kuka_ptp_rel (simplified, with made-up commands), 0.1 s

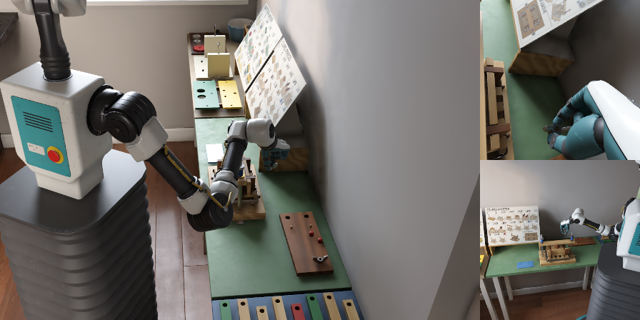R joints 5 34 108 24 -74 19, 472 -397 183, 2 0 -100, 99 -16 2, 3, tips 15 34 124, 16 59 126, 7 45 63, -10 42 56, -22 41 51. Torso joints 440. Base. Camera -898 -841 1195, 76 31 -57, 40 -92 3

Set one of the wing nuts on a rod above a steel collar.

PTP_REL {A1 4.28, A2 -6.66, A3 -1.38, A4 -9.02, A5 -4.91, A6 2.13}
GRIP(0.0)
